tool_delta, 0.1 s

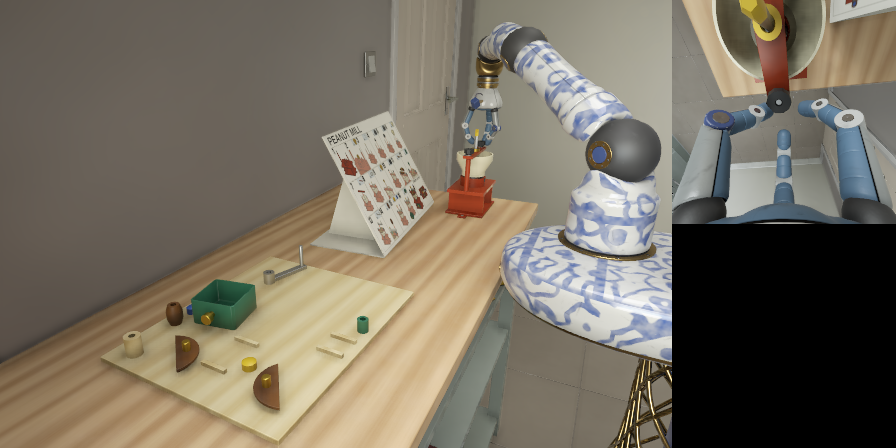R 425 289 1450, -1 100 1, -43 -1 90, 34, tips 0 -22 146, 23 14 146, -23 13 146. Base. Camera 475, -1 35 94, 100 2 0

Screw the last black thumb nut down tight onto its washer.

R514484500500500500504t500495501i500500500m499500500 B500500501
